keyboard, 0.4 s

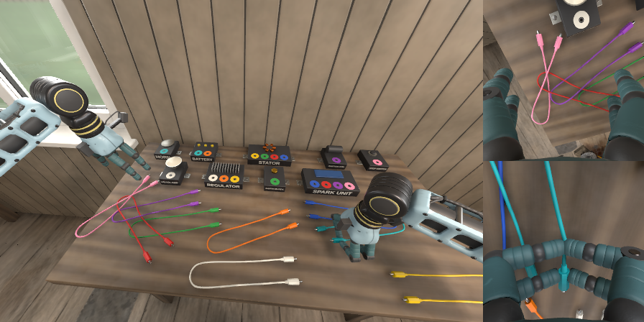R 287 506 218, 2 100 2, 5 2 -100, 0, tips 19 -5 107, 19 6 107, -19 11 107, -19 -11 107. L -340 366 382, 7 98 16, 91 0 -42, 112, tips 19 66 131, 19 -66 131, -19 -66 131, -19 66 131. Base. Camera 529, 0 68 74, 100 0 0

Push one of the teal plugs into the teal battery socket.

R> d9 r69 i4 e28 j8
